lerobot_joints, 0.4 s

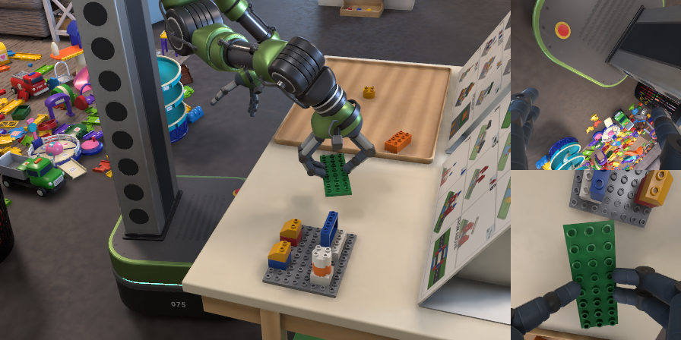R joints 47 19 82 32 -78 125, 489 -576 834, -2 1 -100, -99 -13 2, 32, tips 0 -24 128, 12 25 130, -12 24 130. L joints 11 0 40 12 -108 18, 142 210 557, -50 -10 -86, -74 -47 48, 126, tips 0 75 145, 12 -74 147, -12 -74 147. Torso joints 635. Base. Camera 505 -1519 1478, -14 82 -56, 99 13 -6
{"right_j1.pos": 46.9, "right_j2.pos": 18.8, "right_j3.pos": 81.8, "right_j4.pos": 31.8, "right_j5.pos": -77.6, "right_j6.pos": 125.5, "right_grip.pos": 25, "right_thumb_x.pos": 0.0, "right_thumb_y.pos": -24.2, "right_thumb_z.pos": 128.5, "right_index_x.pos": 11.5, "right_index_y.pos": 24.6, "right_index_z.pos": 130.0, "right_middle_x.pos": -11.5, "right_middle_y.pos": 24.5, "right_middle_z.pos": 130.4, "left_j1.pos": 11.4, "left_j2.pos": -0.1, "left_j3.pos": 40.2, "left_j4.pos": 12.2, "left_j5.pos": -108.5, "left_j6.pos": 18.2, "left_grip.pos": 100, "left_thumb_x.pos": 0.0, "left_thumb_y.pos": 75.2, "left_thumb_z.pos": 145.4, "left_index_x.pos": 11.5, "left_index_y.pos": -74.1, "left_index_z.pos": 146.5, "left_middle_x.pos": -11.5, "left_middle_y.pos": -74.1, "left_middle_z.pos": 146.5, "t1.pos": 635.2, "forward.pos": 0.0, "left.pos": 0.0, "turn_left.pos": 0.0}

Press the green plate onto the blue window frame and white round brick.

{"right_j1.pos": 55.0, "right_j2.pos": 32.0, "right_j3.pos": 61.5, "right_j4.pos": 29.4, "right_j5.pos": -66.9, "right_j6.pos": 128.9, "right_grip.pos": 13, "right_thumb_x.pos": 0.0, "right_thumb_y.pos": -17.5, "right_thumb_z.pos": 125.3, "right_index_x.pos": 11.5, "right_index_y.pos": 18.6, "right_index_z.pos": 127.7, "right_middle_x.pos": -11.5, "right_middle_y.pos": 18.6, "right_middle_z.pos": 128.2, "left_j1.pos": 11.4, "left_j2.pos": -0.1, "left_j3.pos": 40.2, "left_j4.pos": 12.2, "left_j5.pos": -108.5, "left_j6.pos": 18.2, "left_grip.pos": 100, "left_thumb_x.pos": 0.0, "left_thumb_y.pos": 75.2, "left_thumb_z.pos": 145.4, "left_index_x.pos": 11.5, "left_index_y.pos": -74.1, "left_index_z.pos": 146.5, "left_middle_x.pos": -11.5, "left_middle_y.pos": -74.1, "left_middle_z.pos": 146.5, "t1.pos": 635.2, "forward.pos": 0.1, "left.pos": -0.1, "turn_left.pos": 0.0}
